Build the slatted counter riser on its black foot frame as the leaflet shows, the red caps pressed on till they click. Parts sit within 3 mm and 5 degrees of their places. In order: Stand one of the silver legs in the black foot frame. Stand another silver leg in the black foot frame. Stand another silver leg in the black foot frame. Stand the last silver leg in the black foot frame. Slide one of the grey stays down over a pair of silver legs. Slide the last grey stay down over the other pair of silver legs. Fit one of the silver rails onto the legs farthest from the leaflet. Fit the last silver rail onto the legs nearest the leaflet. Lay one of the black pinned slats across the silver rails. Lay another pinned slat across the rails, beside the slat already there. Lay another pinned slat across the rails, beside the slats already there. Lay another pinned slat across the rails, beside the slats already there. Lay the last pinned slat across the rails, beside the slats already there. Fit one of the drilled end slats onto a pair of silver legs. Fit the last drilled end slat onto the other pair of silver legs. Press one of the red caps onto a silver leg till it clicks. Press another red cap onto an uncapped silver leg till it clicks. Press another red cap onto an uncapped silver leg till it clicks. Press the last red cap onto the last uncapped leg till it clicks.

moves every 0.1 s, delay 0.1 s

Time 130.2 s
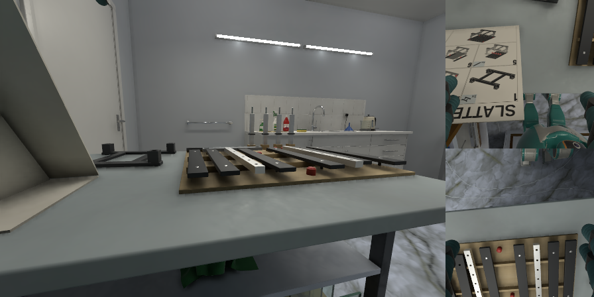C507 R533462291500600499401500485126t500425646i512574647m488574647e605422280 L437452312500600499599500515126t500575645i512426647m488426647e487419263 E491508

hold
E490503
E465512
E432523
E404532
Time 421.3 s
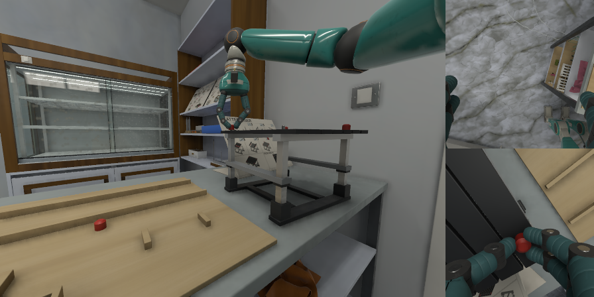C505 R508494372497600501400497503008t500488645i512512646m488514646e573455336 L345458216482597518571500571126t500575645i512426647m488426647e425419226 E454506

R500500500
hold
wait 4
Rt500514494i500490496m500488495
Rt500522489i500484493m500482492
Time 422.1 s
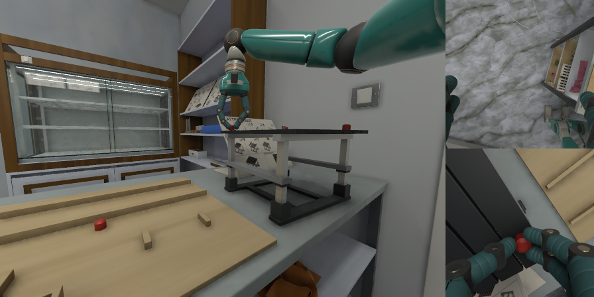C505 R508494372497600501400497503008t500488645i512512646m488514646e573455336 L345458216482597518571500571126t500575645i512426647m488426647e425419226 E454506

Rt500523488i500483492m500481491
Ri500483492m500481491
R500503500
R500505500
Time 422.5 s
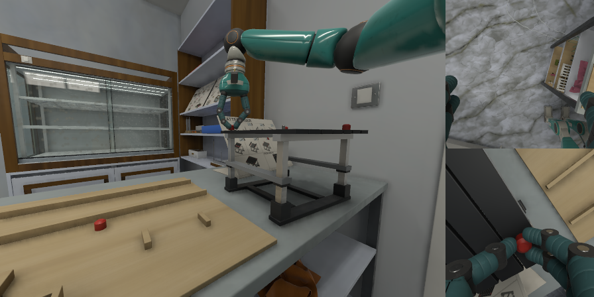C505 R508494372497600501400497503006t500489645i512511646m488513646e573455336 L345458216482597518571500571126t500575645i512426647m488426647e425419226 E454506

R500507500
R500509501
R500510501
R500511501
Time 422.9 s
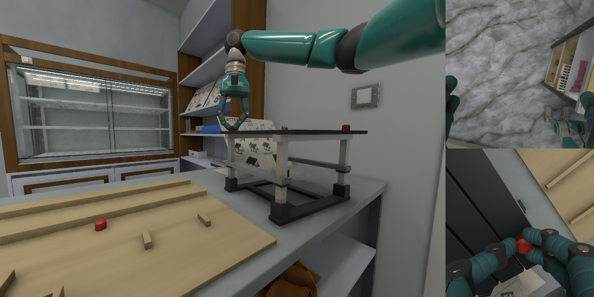C505 R508495372496600501400496503005t500489645i512511645m488513645e573456337 L345458216482597519571500571126t500575645i512426647m488426647e425419226 E454506

Rt500522488m500482493
hold
R499507501
R499504501
R500501500
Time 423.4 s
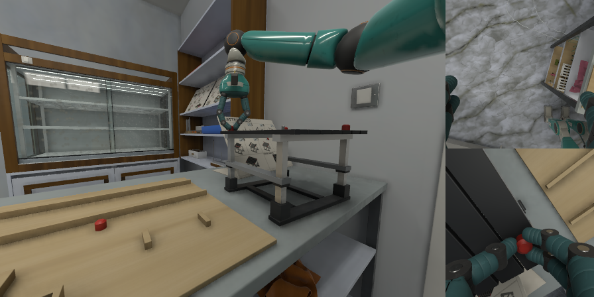C505 R508495372496600501400496503005t500490644i512511645m488513646e573456337 L345458216482597518571500571126t500575645i512426647m488426647e425419226 E454506

R500499500
R500499500
hold
hold
hold
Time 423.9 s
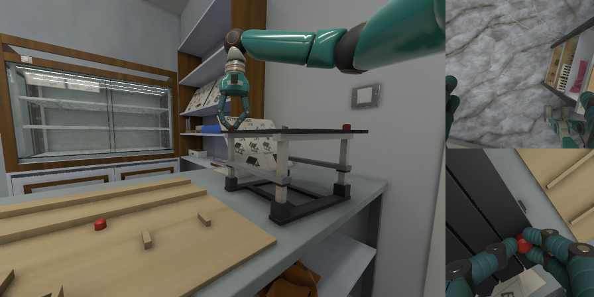C505 R508494372497600501400497503005t500490644i512511646m488513646e573455336 L346458216482597518571500571126t500575645i512426647m488426647e426419226 E454506

Rt500517491i500487494m500486494
Rt500506497i500495498m500495498
Rt500499500i500501500m500501500
Rt500498500i500502500m500502500
Rt500497500i500503500m500503500
Rt500497500i500504500m500504500
Rt500493500i500507500m500506500
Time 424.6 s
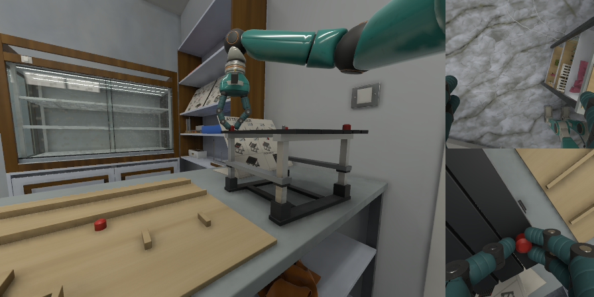C505 R508494372497600501400497503011t500486645i512513646m488516646e573455336 L345458216482597518571500571126t500575645i512426647m488426647e426419226 E454506

hold
Rm500501500
hold
Rm500499500
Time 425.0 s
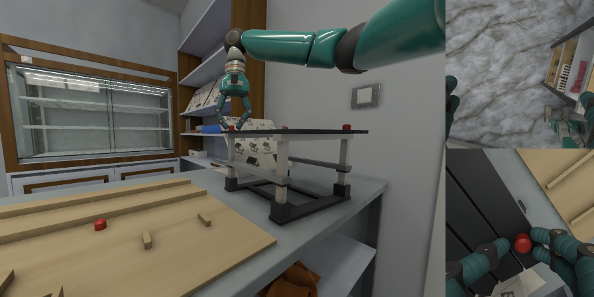C505 R508494372497600501400497503024t500480645i512520646m488520646e573455336 L345458216482597518571500571126t500575645i512426647m488426647e426419226 E454506

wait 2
R500490500t500501500m500499500
R499481499t500504499i500497499m500496499
R496480496t500501500i500499500m500499500
R490485492t500499501
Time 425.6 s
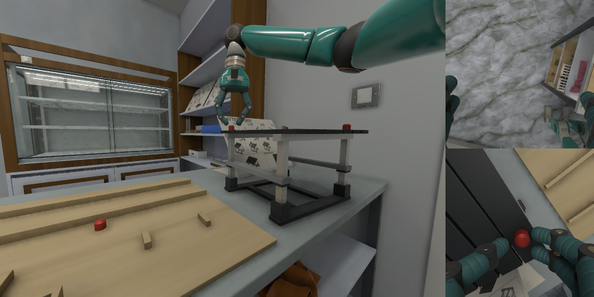C505 R507490372497600501400497503022t500481645i512520646m488519646e572454337 L346458216482597518571500571126t500575645i512426647m488426647e426419226 E454506

R480496484500499500500
R470506476i500500501
R465513471500498499500t500499500
R463516469m500501500e478504505
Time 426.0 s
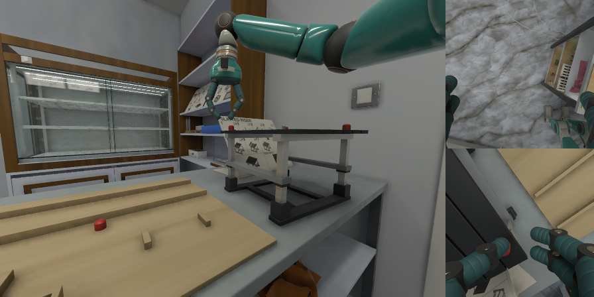C505 R499487365497600501400497502022t500480646i512519646m488519646e566455338 L345458216482597518571500571126t500575645i512426647m488426647e425419226 E454506

R463519469500499500500
R463520469
R463521470499498500500
R463522471
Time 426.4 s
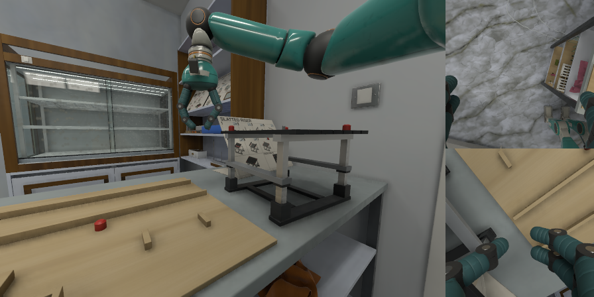C505 R483496352497600501400497500023t500479646i512519647m488519646e555458340 L345458216482597518571500571126t500575645i512426647m488426647e426419226 E454506

R464523471500499500500
R465523470500499500500
R465524471500498500500e468510498
R465526471e467510496
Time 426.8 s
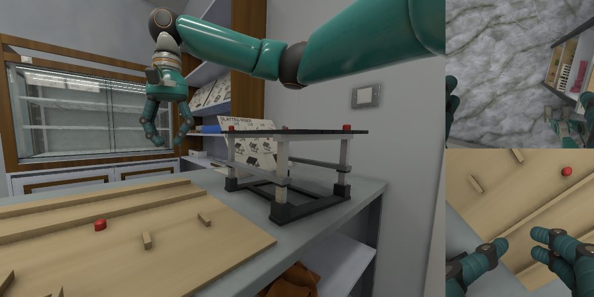C505 R466505338498600501400498498023t500479646i512519647m488519646e541463341 L345458216482597518571500571126t500575645i512426647m488426647e426419226 E454506

R465526472500499501500e466512494
R466527473
R471529476500499500500
R475529480
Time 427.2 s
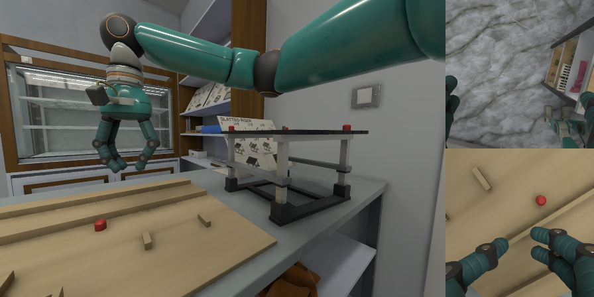C505 R451517326498600500400498496023t500479646i512519647m488519646e526468339 L346458216482597518571500571126t500575645i512426647m488426647e426419226 E454506

R483524486500499501500
R491518492
R497510497
hold
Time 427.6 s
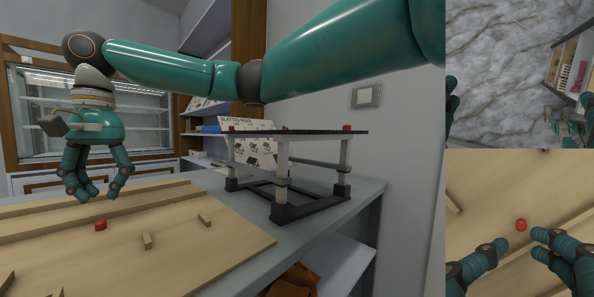C505 R443528319498600500400498495023t500479646i512519647m488519646e518474336 L345458216482597518571500571126t500575645i512426647m488426647e426419226 E454506

hold
hold
R500507501
R500515501
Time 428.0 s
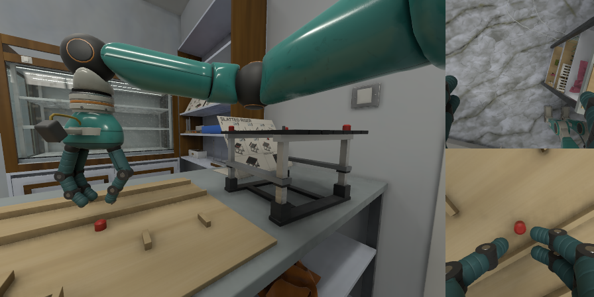C505 R443529319497600500400497495023t500479646i512519647m488519646e517475336 L346458216482597518571500571126t500575645i512426647m488426647e426419226 E454506

R500521501
R500522500
R500518500
R500513500
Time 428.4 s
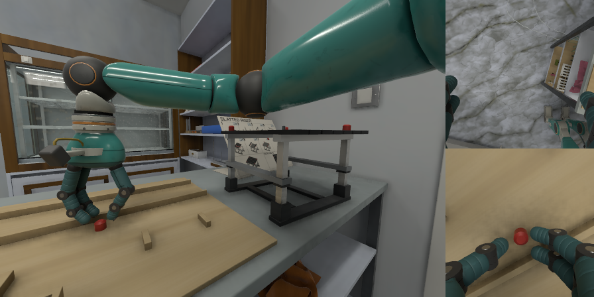C505 R443538319497600500400497494023t500479646i512519647m488519646e518479336 L345458216482597518571500571126t500575645i512426647m488426647e426419226 E454506

R500507500
hold
hold
Rt500504500i500495500m500496500
Rt500505500
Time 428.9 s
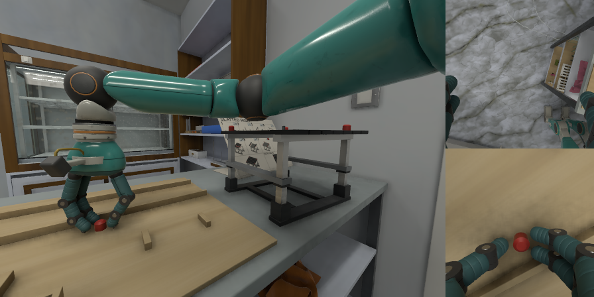C505 R443541319497600500400497494023t500479646i512519647m488519646e518481336 L346458216482597518571500571126t500575645i512426647m488426647e426419226 E454506

Rt500505500i500494500m500496500
Rt500505500i500494500m500496500
Rt500505500i500494500m500496500
Rt500503500i500494500m500496500
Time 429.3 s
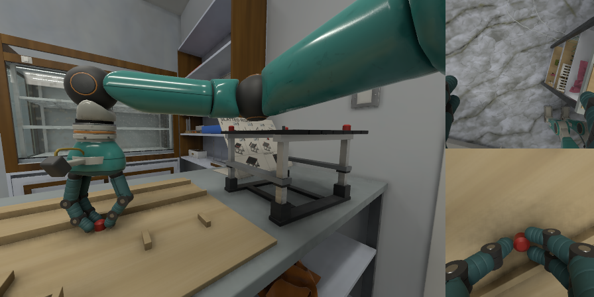C505 R443540319497600500400497494012t500485646i512513647m488515646e518481336 L345458216482597518571500571126t500575645i512426647m488426647e426419226 E454506

Rt500500499i500499499m500495500
Rt500503498i500496498m500499499
Rt500508497i500494497m500498498
Rt500511496i500493497m500497498
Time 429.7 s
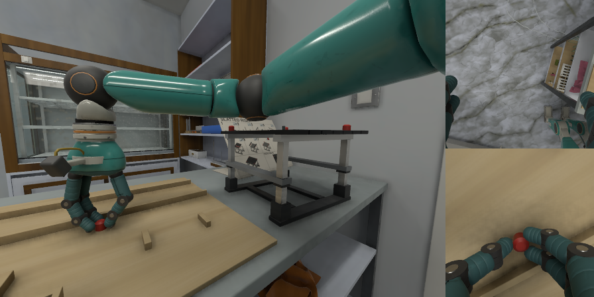C505 R443540319497600500400497494010t500485646i512512647m488513647e518481336 L345458216482597518571500571126t500575645i512426647m488426647e426419226 E454506

Rt500508498i500494498
Rt500506498
Rm500495499
hold
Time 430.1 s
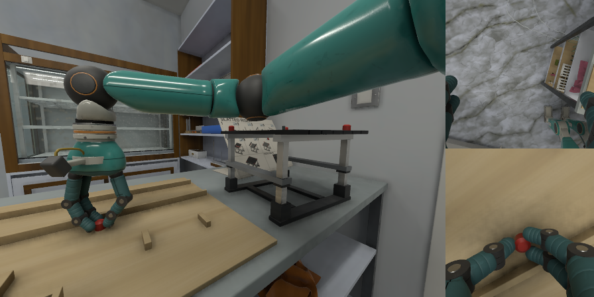C505 R443540319497600500400497494008t500487645i512511647m488513646e518481336 L346458216482597518571500571126t500575645i512426647m488426647e426419226 E454506

hold
R500490500
R501480500
R509474501e507483504
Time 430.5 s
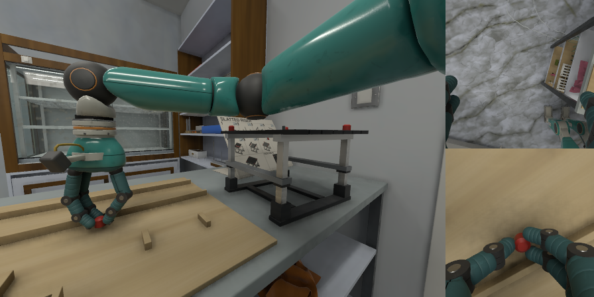C505 R443537319497600500400497494008t500487645i512511647m488513647e518480336 L345458216482597518571500571126t500575645i512426647m488426647e426419226 E454506

R519473502
R530471503500501499500
R538470504
R542470505500501500500
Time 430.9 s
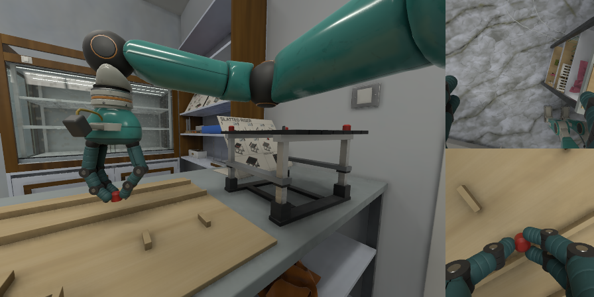C505 R453525320498600501400498495008t500487645i512511647m488513647e525473339 L345458216482597518571500571126t500575645i512426647m488426647e426419226 E454506

R544472504499501500500t500507497i500493497m500494497
R545473504499501499500t500508497i500492497
R545473505500502499500m500493497
R545474505m500494498
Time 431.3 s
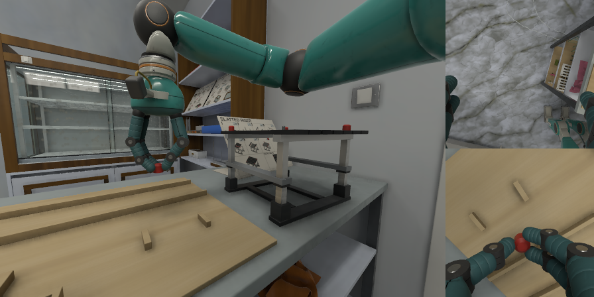C505 R472512322497600501400497497008t500487645i512511647m488513646e543466342 L346458216482597519571500570126t500575645i512426647m488426647e426419226 E454506

R545475504499501499500
R545475504499501499500
R546475505500501499500
R546476505500501499500
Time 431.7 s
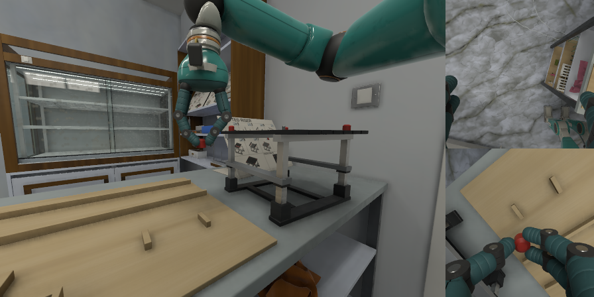C505 R493501324497600501400497499008t500487645i512511647m488513646e563458339 L345458216482597519571500570126t500575645i512426647m488426647e426419226 E454506

R546477504499501499500
R546477505499502499500
R546477505
R543479504500501499500t500507497i500494498m500495498
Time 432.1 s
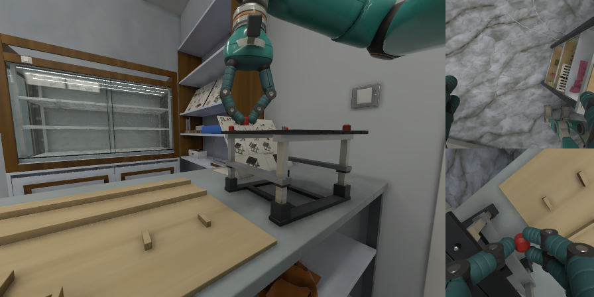C505 R513490326498600500400498501008t500487645i512511647m488513646e585450330 L345458216482597519571500570126t500575645i512426647m488426647e426419226 E454506

R539483504t500506498m500496499
R530490503500501500500
R521495502i500495498e517497482
R511498501e507501493
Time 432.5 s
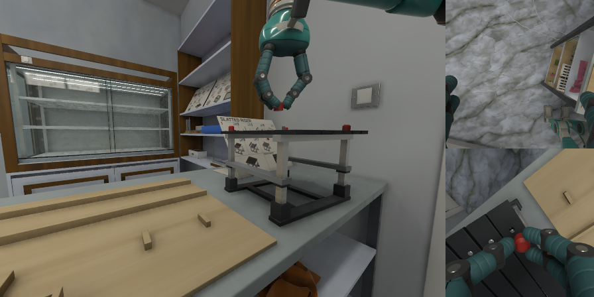C505 R528484328498600501400498503008t500487646i512511647m488513646e601444316 L346458216482597519571500570126t500575645i512426647m488426647e425419226 E454506

R503500501500500499500e501500499
hold
hold
R500507500
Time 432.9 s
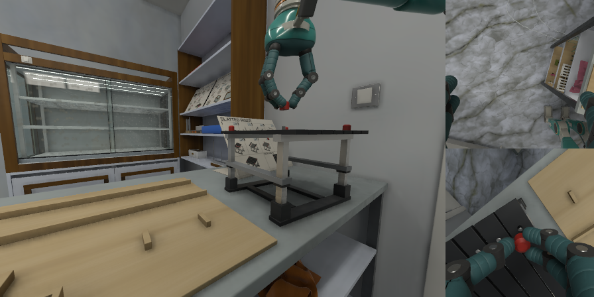C505 R530484328499600500400499502008t500487646i512511647m488513646e603444314 L345458216482597518571500571126t500575645i512426647m488426647e426419226 E454506

R500513500500500501500
R500515500
R500513500
R500508500
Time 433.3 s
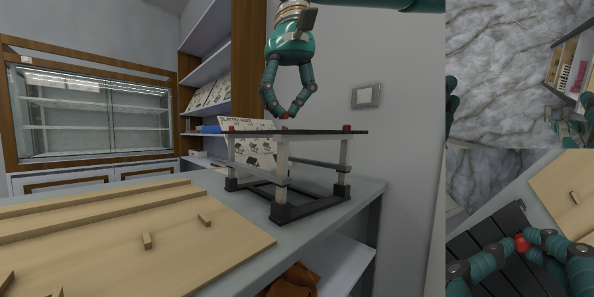C505 R530489328498600500400498502008t500487646i512511647m488513646e604443312 L346458216482597518571500571126t500575645i512426647m488426647e426419226 E454506

hold
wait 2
R500501500
R500503500499500501500
R500505500
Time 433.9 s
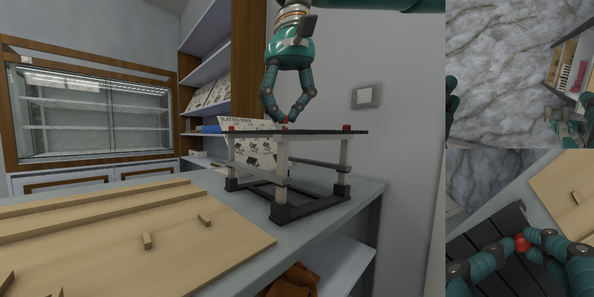C505 R530491328497600500400497502008t500487646i512511647m488513646e604443312 L345458216482597518571500571126t500575645i512426647m488426647e426419226 E454506

R500506500
R500506500
R500505500
R500504500
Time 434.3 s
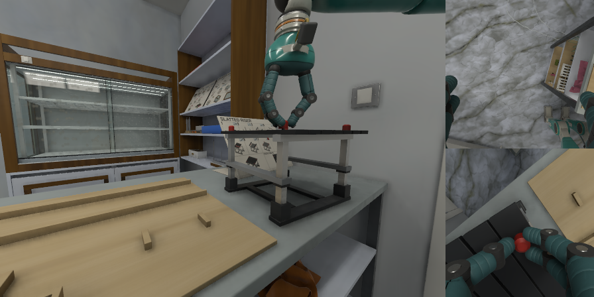C505 R530493328497600500400497502008t500487646i512511647m488513646e605443311 L346458216482597518571500571126t500575645i512426647m488426647e426419226 E454506

hold
R500500500t500508497i500494498m500494498
hold
hold
hold
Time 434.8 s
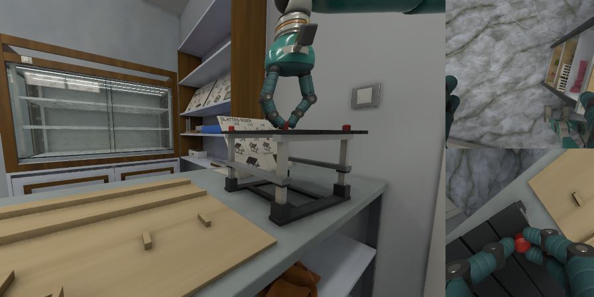C505 R530493328497600500400497502008t500487646i512511647m488513646e605443311 L345458216482597518571500571126t500575645i512426647m488426647e426419226 E454506

hold
R500500500
Rt500514494i500489496m500490496
Rt500520490i500484493m500485493
Rt500517492i500487495m500487494
hold
R500501500
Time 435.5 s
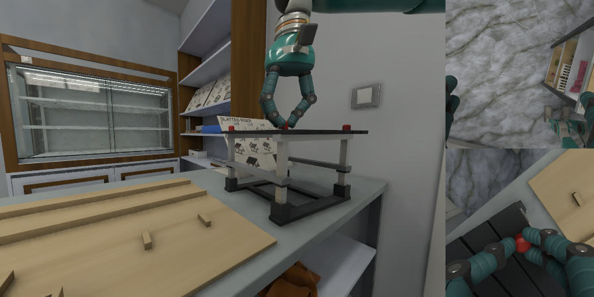C505 R530493328497600500400497502006t500488645i512511647m488512646e605443311 L346458216482597518571500571126t500575645i512426647m488426647e426419226 E454506

R500504500
R500506500
R500508500t500518491i500485494m500486494
R500509500t500520489i500483492m500484493
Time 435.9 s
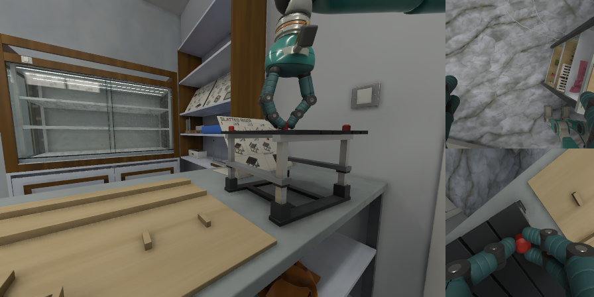C505 R530494328496600500400496502006t500488645i512511647m488512645e605443311 L346458216482597519571500571126t500575645i512426647m488426647e426419226 E454506

R500510500t500522488i500482492m500482492
R500510500t500522488i500481491m500483493
hold
R500508500
R500505500
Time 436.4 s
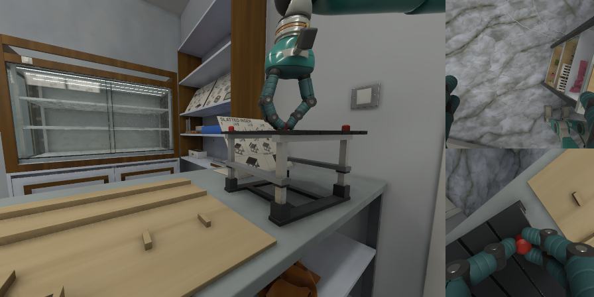C505 R530495328496600500400496502005t500489644i512510646m488512645e605443311 L345458216482597519571500571126t500575645i512426647m488426647e425419226 E454506

R500502500
R500499500
R500498500
Rt500520490i500483492m500485494
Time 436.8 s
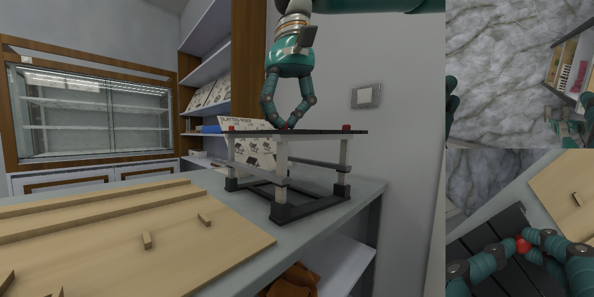C505 R530494328497600500400497502005t500489644i512510646m488512645e605443310 L345458216482597518571500571126t500575645i512426647m488426647e426419226 E454506

Rt500516493i500487494m500488496
Rt500518491i500485493m500487494
Rt500521489i500483492m500485493
Rt500511495i500491496m500492497
Rt500501500i500500501m500500501
Rt500499500i500502500m500502500
Rt500497500i500503500m500503500
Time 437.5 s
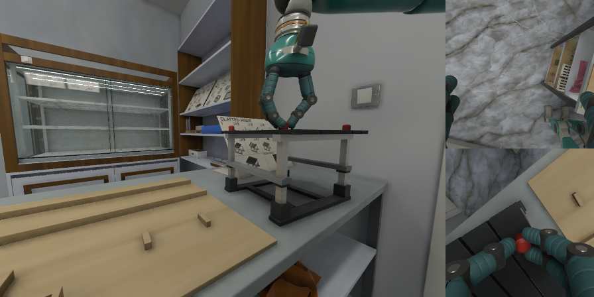C505 R530494328497600500400497502007t500487645i512511647m488513646e605443311 L346458216482597518571500571126t500575645i512426647m488426647e426419226 E454506

Rt500497499i500503499m500504499
Rt500494500i500508500m500506500
Rt500494500i500508500m500506500
Ri500505500m500503501
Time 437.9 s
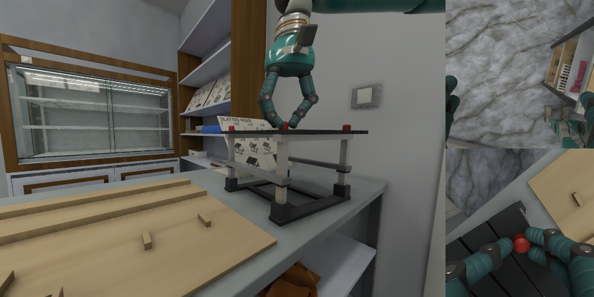C505 R530494328497600500400497502015t500483645i512515647m488517646e605443311 L346458216482597518571500571126t500575645i512426647m488426647e426419226 E454506

hold
hold
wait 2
R500490500t500491501i500509500m500509500
R500480500t500483501i500517500m500517500
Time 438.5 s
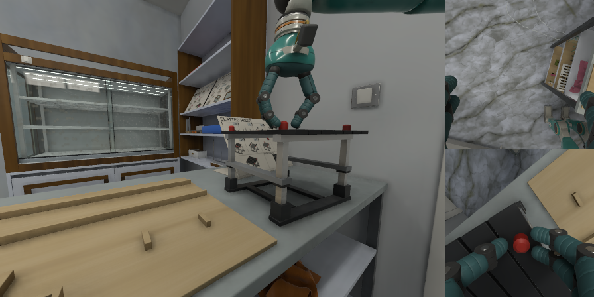C505 R530494328497600500400497502024t500479645i512520647m488520647e605443311 L346458216482597518571500571126t500575645i512426647m488426647e426419226 E454506

R498472498t500484500i500517500m500517500
R495468495
R486473488
R477480481t500498500
